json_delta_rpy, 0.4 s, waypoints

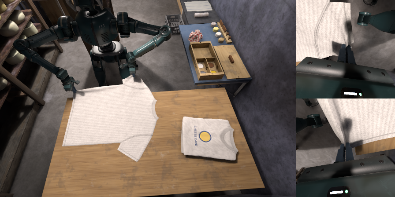R 390 -248 46, 0 0 -100, 100 -1 0, 4. L 281 247 62, 0 0 -100, -100 1 0, 4. Base. Camera 1139 335 1060, -52 1 -85, 7 100 -3

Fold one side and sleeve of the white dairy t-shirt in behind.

{"right": {"position": {"x": 6.0, "y": -0.1, "z": 8.2}, "rotation": {"roll": 0.0, "pitch": 2.3, "yaw": 0.0}, "grip": 0.05}, "left": {"position": {"x": 11.0, "y": 0.6, "z": 27.2}, "rotation": {"roll": -0.1, "pitch": 2.2, "yaw": 0.0}, "grip": 0.05}}
